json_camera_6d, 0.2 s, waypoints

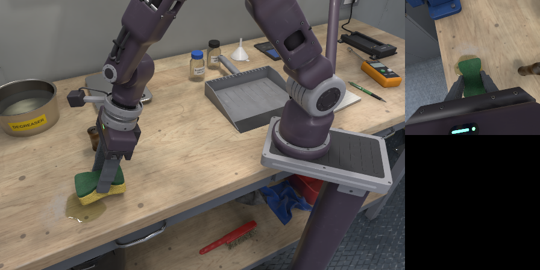R -213 89 638, -38 80 47, -40 -60 69, 45. Camera 538, 1 -76 -65
{"arm": {"position": [-0.213, 0.089, 0.638], "rotation": [-0.831, -0.074, -0.551, -0.404, -0.601, 0.689], "gripper": 0.045}}

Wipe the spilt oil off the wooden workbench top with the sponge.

{"arm": {"position": [-0.223, 0.119, 0.648], "rotation": [-0.828, -0.081, -0.555, -0.403, -0.601, 0.690], "gripper": 0.044}}
